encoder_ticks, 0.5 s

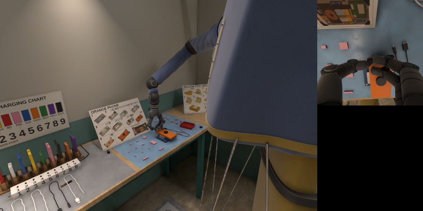R joints 80 66 -117 109 -56 -16 -105, 565 -479 62, 0 -1 -100, -59 -81 0, 8, tips 0 -17 158, 15 16 161, -15 12 159. Torso joints 918. Base. Camera 155 648 676, 30 -89 -33, -95 -30 -5
2955,2799,714,3288,1408,1866,858,8,0,-17,158,15,16,161,-15,12,159,918,0,0,2048

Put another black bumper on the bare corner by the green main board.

2954,2787,712,3278,1399,1872,853,4,0,-15,157,15,13,159,-15,12,159,918,0,0,2048
